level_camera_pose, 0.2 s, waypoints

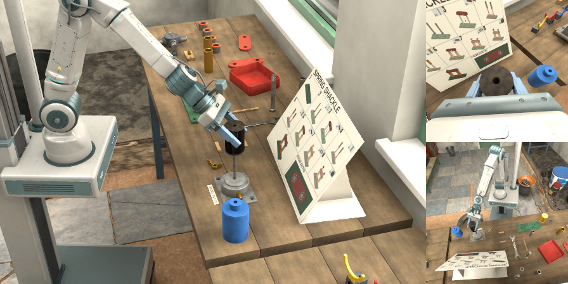R 50 928 1336, 70 68 -23, -31 -1 -95, 56. Base. Camera 1129, -1 58 82, 100 2 0
R512732584570568477469499405056 B500500500

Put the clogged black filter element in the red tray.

R512727584569568477468499405051
